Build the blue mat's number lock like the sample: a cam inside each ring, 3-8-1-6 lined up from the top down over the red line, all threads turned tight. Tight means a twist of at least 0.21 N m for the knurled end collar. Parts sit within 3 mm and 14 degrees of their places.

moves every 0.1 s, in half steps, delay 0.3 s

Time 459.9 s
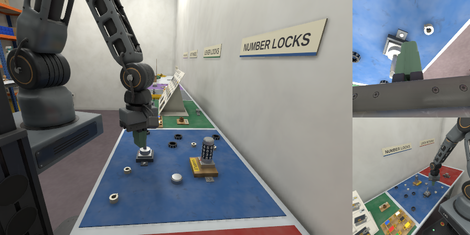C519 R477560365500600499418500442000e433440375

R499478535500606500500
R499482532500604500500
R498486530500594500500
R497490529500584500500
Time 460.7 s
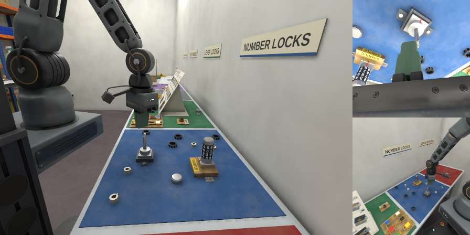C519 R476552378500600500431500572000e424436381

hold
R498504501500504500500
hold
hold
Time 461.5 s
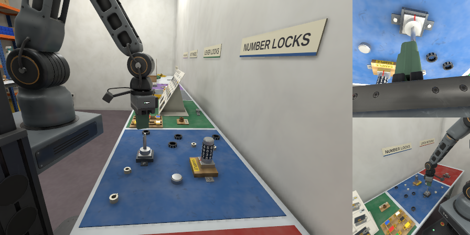C519 R476554381500600500455500589000e426437382

R465564432500524500540
R470576441500528500537
R478578460500524500500
R487572475498516501500
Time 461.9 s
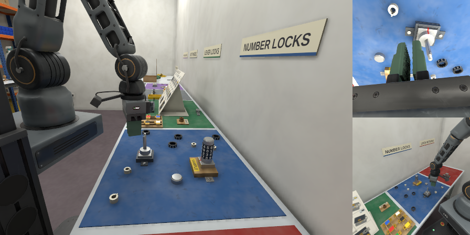C519 R471556372500600500460500592008e424437379

R492558489498508501500
R497542495
R499522498
R500508500
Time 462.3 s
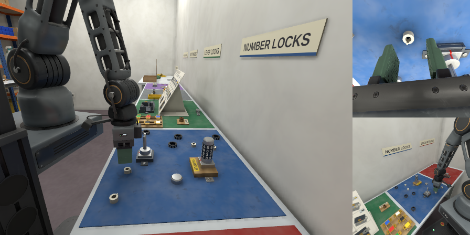C519 R467571362500600500476500597044e437443371

hold
hold
R504512498
R506526499500498500482
R504528500
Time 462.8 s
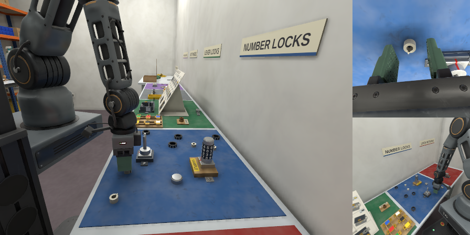C519 R466577362500600500477500597045e443447369

R502522499500500500460
R500512500499500498460
R500504500499500498461
hold
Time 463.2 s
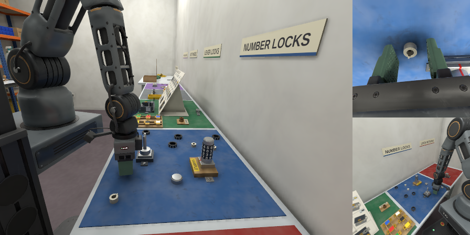C519 R467581362500600500476500597045e447450368

hold
hold
R500496500500498500500
R500476500500492500500
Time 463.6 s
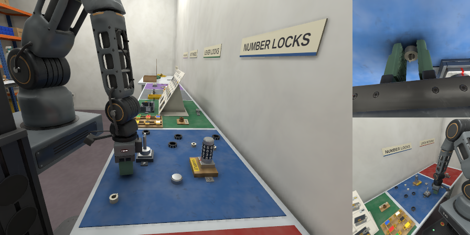C519 R467583362500600500476500597020e448451367

R501454502500478500500
R503438505500446500500
R505436509501416502500
R508444511501398502500
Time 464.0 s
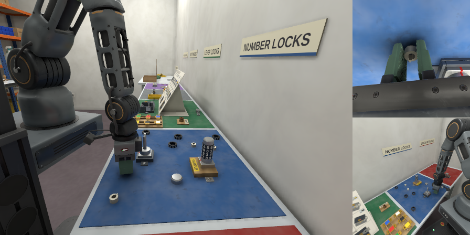C519 R467581361500600500474500597019e446449368

R509456513502392499500
R509466513502392499500
R509472513500392500500
R509474513500392500500
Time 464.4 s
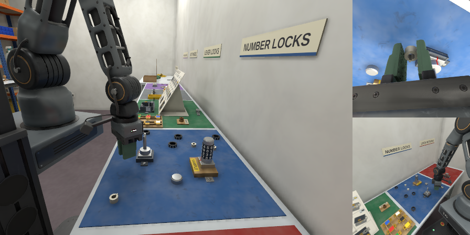C519 R468569363500600500435500576019e435441373

R510476515500392500500
R509478516501392502500
R510480518501390502500
R512480518502392499500
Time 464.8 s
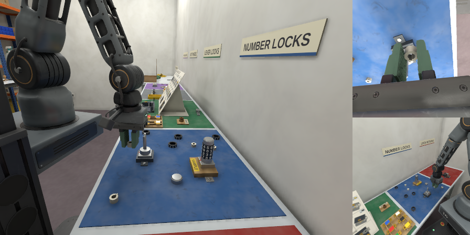C519 R470562366500600500400500498019e429439376

R513480520502390499500
R514480522500392500500
R516480525500394500500
R518482529502402499500
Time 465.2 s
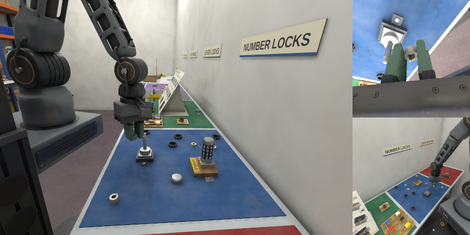C519 R472558369500600500424500435019e426437378

R520484532502410499500
R525488537500424500500
R524496539500440500500
R519510531500462500500
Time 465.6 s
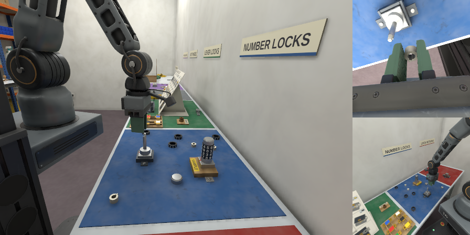C519 R475553374500600500491500400019e424436380

R510520518500480500500
R506516506
hold
hold
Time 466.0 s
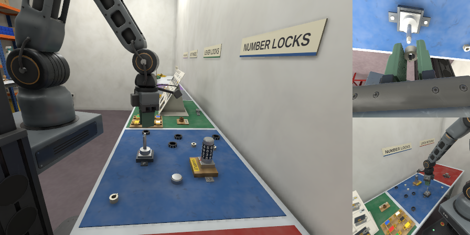C519 R480552382500600500543500410019e426437383

hold
R496504500
R490508499500498500500
R488508500500496500500
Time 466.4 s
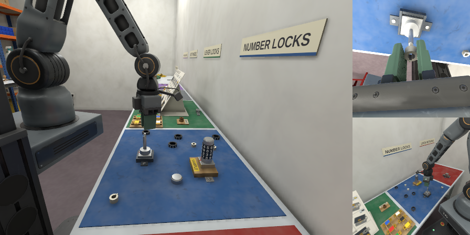C519 R481554383500600500545500411019e429438383

R490508499500496500500
R495516498
R497524499
R500526500
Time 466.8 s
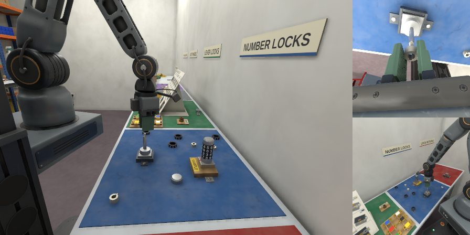C519 R479556383500600500547500412019e429438383

R500524500
R500520500
R500514500
hold
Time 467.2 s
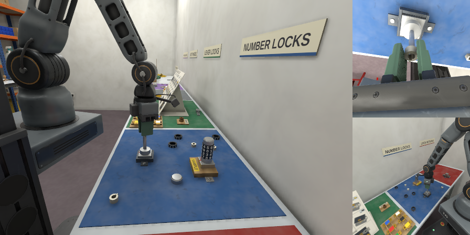C519 R478560383500600500547500412019e432439383

hold
hold
R500512500
R500524500
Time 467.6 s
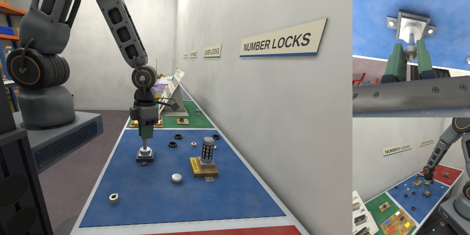C519 R478563383500600500547500412019e435441383

R500532500
R500534500
R500534500
R500530500
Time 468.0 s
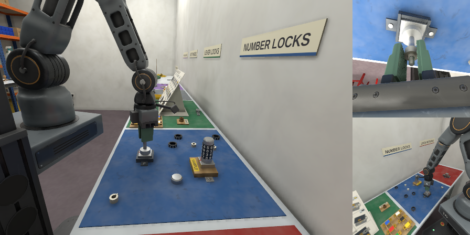C519 R478566383500600500547500412019e437442383

R500524500
R500518500
hold
hold
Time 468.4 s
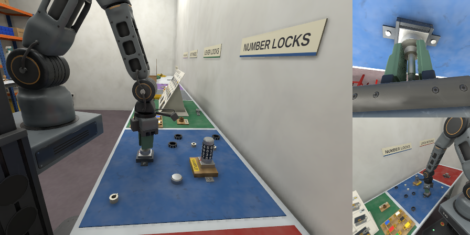C519 R478573383500600500547500412019e443446383

R500500500
hold
hold
hold
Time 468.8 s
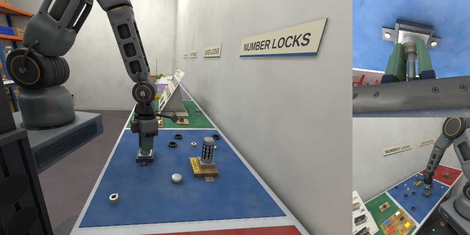C519 R479574383500600500547500412019e445447383

R500500500500500500511
hold
hold
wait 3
R500498500500500500528
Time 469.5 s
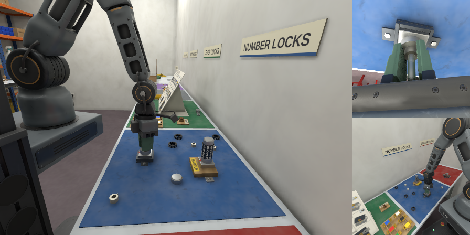C519 R479574383500600500547500412023e445447383

R500482500
R500458500
R502436504
R510424510500502500500
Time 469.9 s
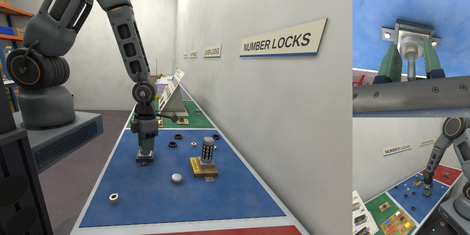C519 R479574383500600500547500412039e445447383

R533446532500508500500
R559484554500516500500
R577524570501520502500
R580548575501520502500
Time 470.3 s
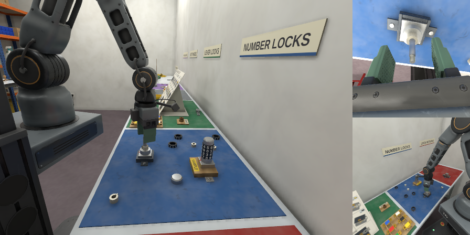C519 R479562384500600500547500412058e434440383

R569560567500518500500
R555564555499514498500
R537560535501510497500
R518550517
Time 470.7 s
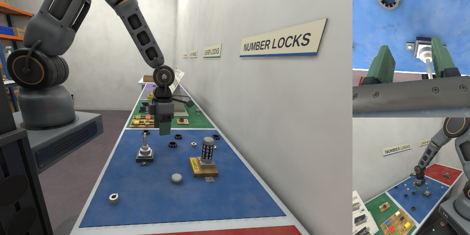C519 R493564397499600500535500406058e444446389

R508532507502502499500
hold
hold
hold
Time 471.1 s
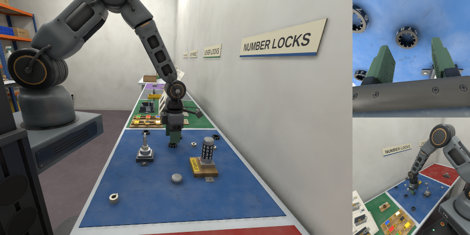C519 R502575405500600500528500404058e455456394

R496506502500518500500
R494512506500532500500
R494520506500524500500
R496524502500508500485
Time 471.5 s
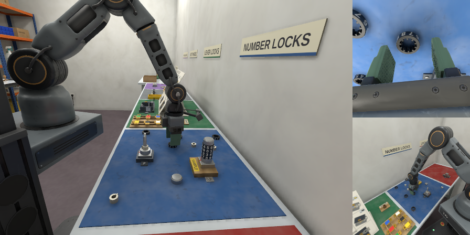C519 R502577405500600500528500404058e456457395

R498520501
R500508500500500500460
R500502500500500500460
R500500500500500500460
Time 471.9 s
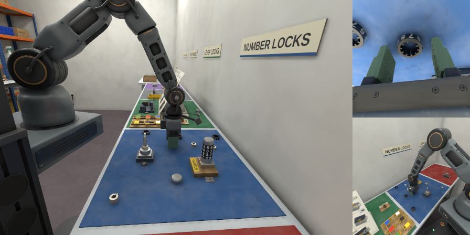C519 R501581406500600500513500401058e458459396

R500500500500500500460
R500500500500500500460
hold
R500496500
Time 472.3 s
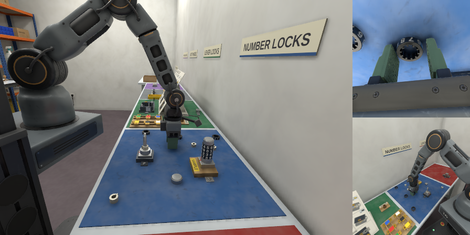C519 R501582406500600500513500401040e458460396

R499476498500504500500
R496452497500514500500
R488426486500538500500
R478412476498566501500
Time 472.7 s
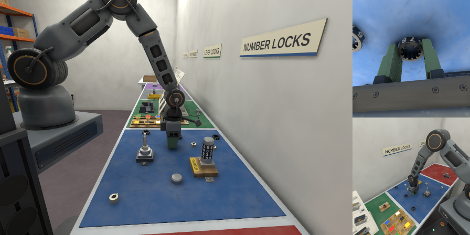C519 R501582406500600500513500401034e458460396

R468420467498588501500
R465440465500600500500
R465456465500606500500
R467464464499608503500
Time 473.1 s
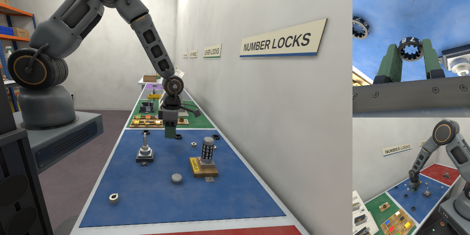C519 R499568403500600500486500401034e449451393

R467472464499606503500
R464476463500606500500
R459478458500604500500
R456480456498602501500
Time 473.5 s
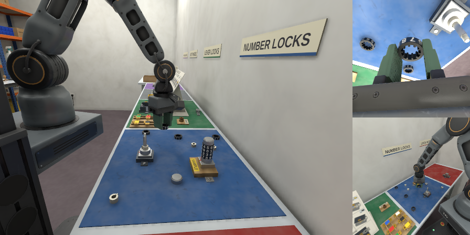C519 R491557396500600500422500437034e438443388

R456492453498588501500
R459508458498572501500
R474532473500554500500
R490550490500538500500
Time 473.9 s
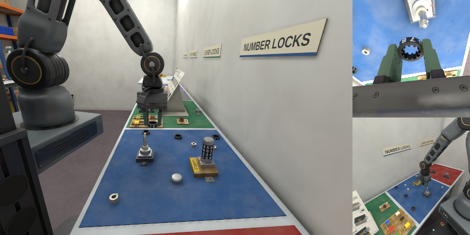C519 R483553387500600501400500508034e429438384

R499550498498522501500
R500538500498510501500
R501530502
hold
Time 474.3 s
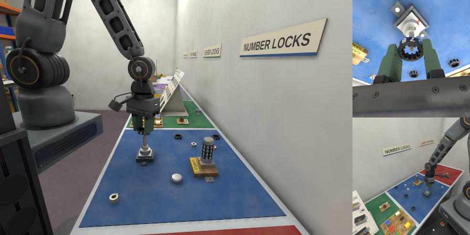C519 R477558381500600501412500548034e430438382

hold
hold
R501492502
R502468504
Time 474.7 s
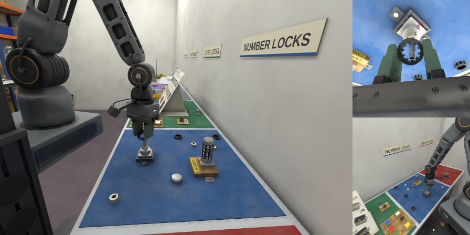C519 R477561381501600500415500552035e433440382

R507448510
R514448517
R534480538
R548518556
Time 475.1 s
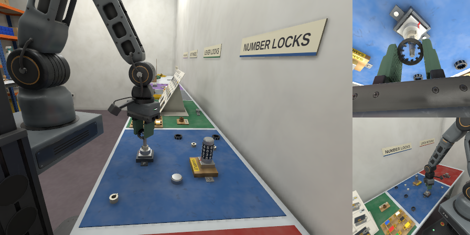C519 R477559381500600500414500552034e430439382

R550546562
R543556554
R534562541
R525564530
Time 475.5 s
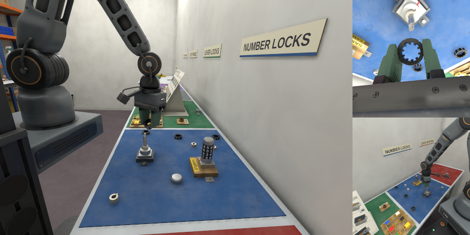C519 R483554388500600499414500552034e431439385

R515560519
R508556511
R504548507
R502542504
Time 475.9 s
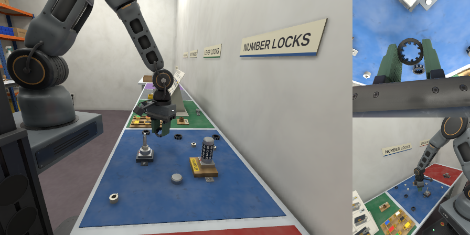C519 R491567398500600500414500552034e445447390

R501530502
R500522500500500500524
R500512500
hold
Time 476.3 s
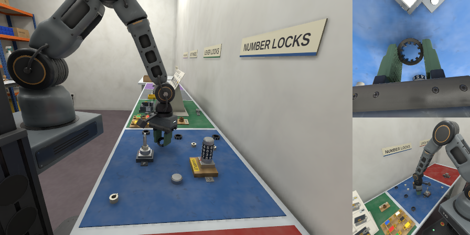C519 R492577399500600500414500552034e453453392

hold
hold
hold
hold
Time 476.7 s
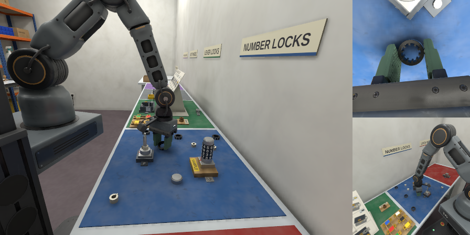C519 R492580400500600500414500552042e455455392

hold
R505500509500502500500
R510502518500504500500
R508506514500504500500
R501510506500502500485
